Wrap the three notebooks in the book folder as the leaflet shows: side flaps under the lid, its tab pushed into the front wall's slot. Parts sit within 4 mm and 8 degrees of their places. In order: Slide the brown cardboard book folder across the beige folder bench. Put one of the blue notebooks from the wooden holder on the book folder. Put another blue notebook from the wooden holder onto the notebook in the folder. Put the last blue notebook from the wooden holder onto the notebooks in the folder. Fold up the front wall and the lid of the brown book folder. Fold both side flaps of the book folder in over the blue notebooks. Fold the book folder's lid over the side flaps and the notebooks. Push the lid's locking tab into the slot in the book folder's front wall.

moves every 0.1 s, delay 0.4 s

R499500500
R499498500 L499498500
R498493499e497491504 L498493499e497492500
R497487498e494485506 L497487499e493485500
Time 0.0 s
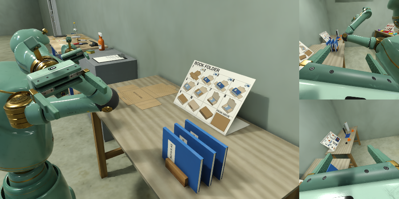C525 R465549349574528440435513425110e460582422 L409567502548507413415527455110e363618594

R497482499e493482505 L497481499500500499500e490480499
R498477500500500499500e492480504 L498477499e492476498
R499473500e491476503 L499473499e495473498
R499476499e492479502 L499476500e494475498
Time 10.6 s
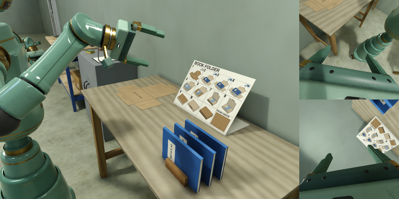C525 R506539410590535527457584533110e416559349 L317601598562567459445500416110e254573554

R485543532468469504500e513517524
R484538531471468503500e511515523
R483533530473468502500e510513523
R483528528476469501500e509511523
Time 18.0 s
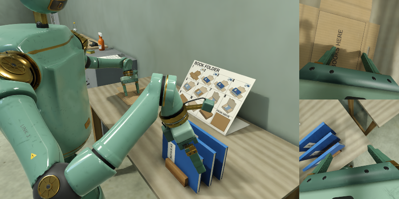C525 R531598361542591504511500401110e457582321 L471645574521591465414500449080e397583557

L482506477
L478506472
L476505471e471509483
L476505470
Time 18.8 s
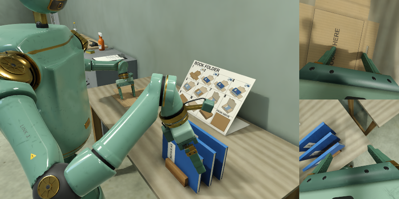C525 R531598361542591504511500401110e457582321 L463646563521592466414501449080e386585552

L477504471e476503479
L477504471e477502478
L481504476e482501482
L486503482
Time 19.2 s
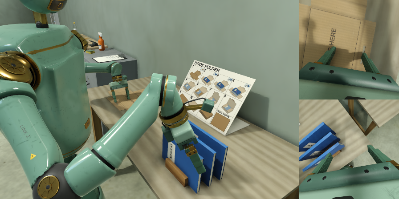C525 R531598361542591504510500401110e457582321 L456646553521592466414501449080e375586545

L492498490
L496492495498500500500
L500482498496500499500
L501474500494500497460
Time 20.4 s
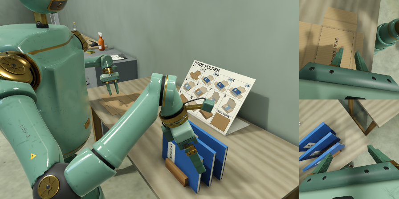C525 R531598361542591504511500401110e457582321 L446629540528584454414500449036e363581539

L505487506496500498500
hold
hold
hold
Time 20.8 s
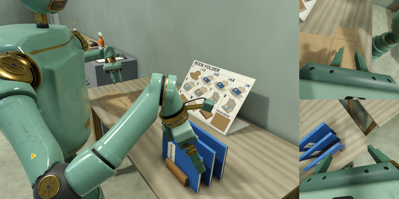C525 R531598361542591504511500401110e457582321 L452612547536571440414500449036e369579546

hold
L508503489498500498500
L517505476495500497500
L525507466493500496500
L530509460492500495500e516531487
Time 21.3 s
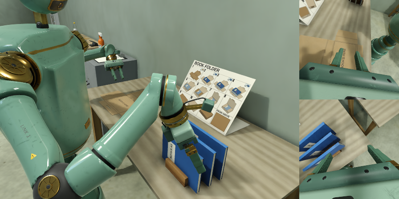C525 R531598361542591504511500401110e457582321 L454607549538567436414500449036e371579547

L533510456491499495500
L533509455491499494500
L532509456491500494500
L532509456491500494500
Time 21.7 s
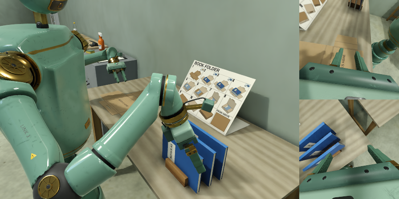C525 R531598361542591504510500401110e457582321 L460609540540561432414500449036e374585545

L533508456491500495500e524529477
L533508456492499495500e525528475
L533508456492499495500e525525475
L532507456492500495500e525523474
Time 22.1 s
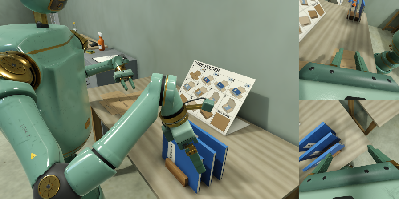C525 R531598361542591504511500401110e457582321 L473613524544550426414500449036e382598539

L532507456493500495500e526520472
L532507457493499496500e526518471
L532506457493499496500e527516470
L533506456493499496500e528514469
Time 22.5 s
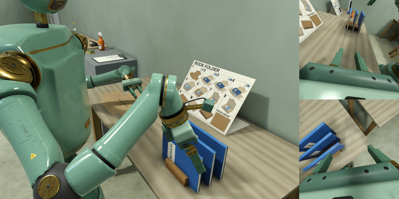C525 R531598361542591504510500401110e457582321 L489617503548535419414500449036e393609529

L533506456494500496500e528511468
L532505456494500496500
L532505457494499496500
L532505457494499496500
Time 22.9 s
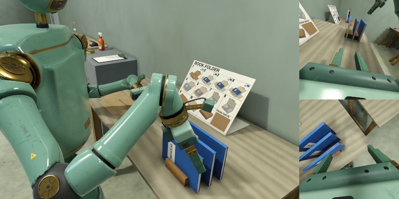C525 R531598361542591504510500401110e457582321 L503620485549523416414500449036e405617517

L532505456494499496500
L531504458495499497500e530498467
L525503466496500498500
L518503475497500498500
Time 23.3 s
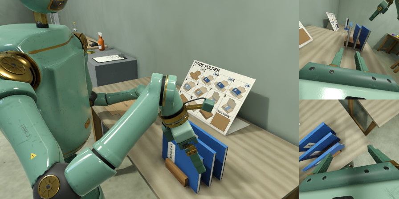C525 R531598361542591504510500401110e457582321 L518622466550511414414500449036e418621504

L509502487
hold
L500500500
hold
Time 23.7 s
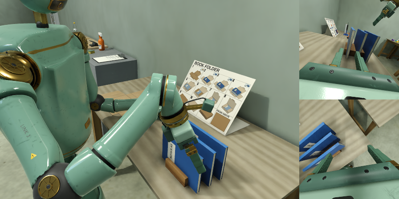C525 R531598361542591504510500401110e457582321 L530624450551502414414500449036e430620492

hold
L505501490
L510502479
L514501471
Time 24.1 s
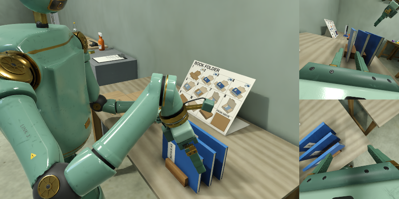C525 R531598361542591504511500401110e457582321 L533624445551500414414500449036e433620490

L515501469
L515502468
L515502468e518490478
L516502468
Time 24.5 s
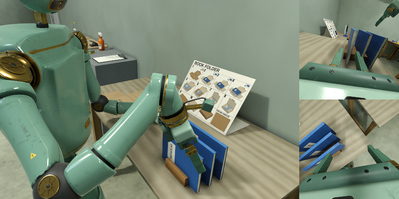C525 R531598361542591504511500401110e457582321 L536625441551500414414500449036e435619487

L515502470
L511501477
L507500485
L503500493
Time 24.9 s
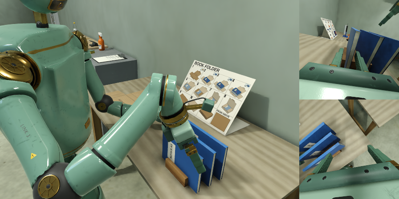C525 R531597361542591504510500401110e457582321 L544626425551499414414500449036e443615479

L501500498
hold
L500500500500500500464
hold
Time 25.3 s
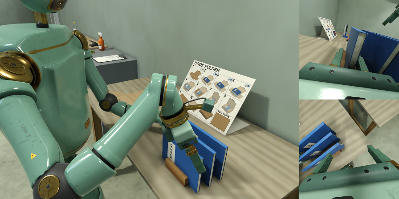C525 R531598361542591504511500401110e457582321 L548626417551500414414500449036e449611474

hold
hold
L500499501
hold
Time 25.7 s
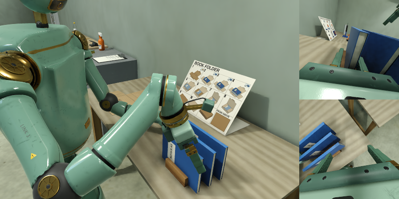C525 R531598361542591504511500401110e457582321 L548627416551500414414500449019e450611473

hold
L493495512
L486491525
L478488538e472517518
L474487545
L472488548
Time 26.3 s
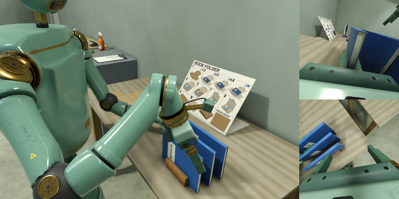C525 R531598361542591504511500401110e457582321 L548627417551500414414500449012e450611473

L472488549
L472489549e472508526
L472490548499500500500
L472491547497499504500
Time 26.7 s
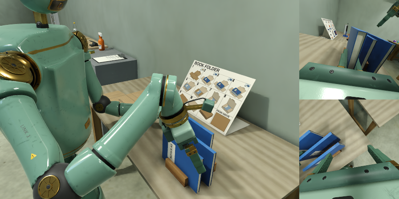C525 R531598361542591505511500401110e457582321 L540623431551501414414500449012e439617481

L472491546495498508500
L473493542494497512500
L474495538493496516500e473500513
L474496537492496517500e474499511
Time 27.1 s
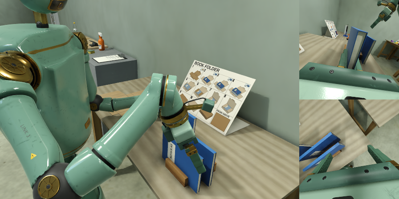C525 R531598361542591505511500401110e457582321 L526619454551501414414499449012e427621493

L474497537492496517500e476498513
L475497537492496518500e477496514
L475497537492496518500e478495515
L474497537493496517500e478494515
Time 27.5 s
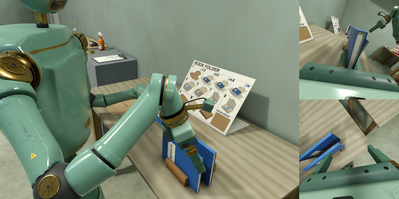C525 R531598361542591504511500401110e457582321 L515616471555505417419477445012e415621502

L473498537493496517500e479493516
L473500538492496518500e479491517
L473502539492496518500e480490517
L472503540492496518500e481489518
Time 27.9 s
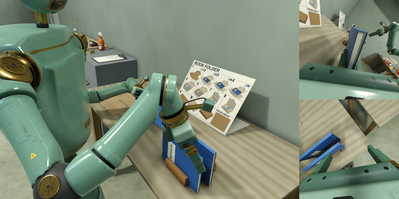C525 R531598361542591504511500401110e457582321 L504616487558511419432452445012e404620508

L471504541493496518500e481488519
L470506542493496518500
L470508542492496518500
L469509543492496517500
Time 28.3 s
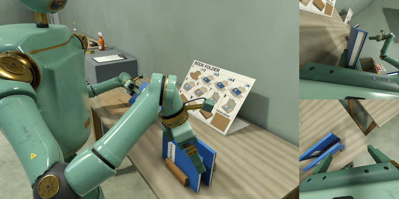C525 R531598361542591504511500401110e457582321 L492616504559518421451430447012e395616515

L468511544493496517500
L468512545493496518500e488481521
L468512545493496518500
L467512545493495518500
